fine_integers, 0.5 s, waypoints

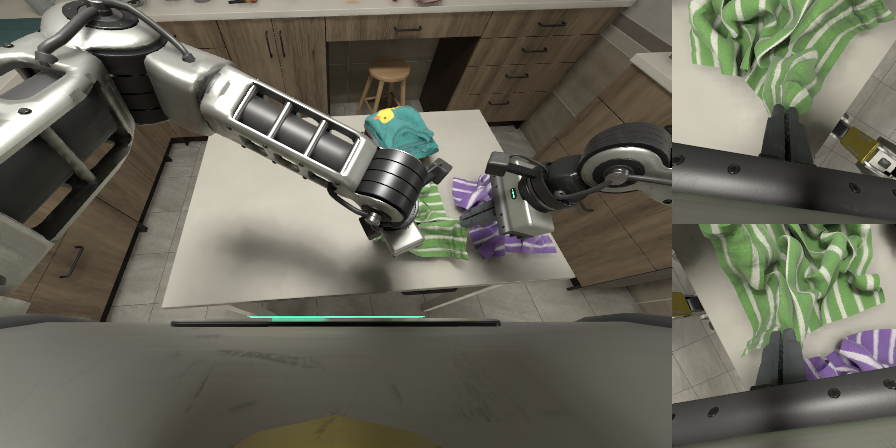R 316 -260 948, 14 29 -95, 99 -11 11, 2. L 293 -106 947, 21 -24 -95, -92 -39 -11, 2. Base. Head 0 62. Camera 104 0 1333, 47 0 -88, 0 -100 0
31578,-26002,94799,-22101,-20094,-4590,169,29333,-10629,94706,25024,-16936,4861,212,0,0,0,-12,10828

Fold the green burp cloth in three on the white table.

33579,-25004,99799,-22393,-19546,-4597,0,31337,-7631,100706,24375,-18424,4725,0,78,5,-1,-11,10823
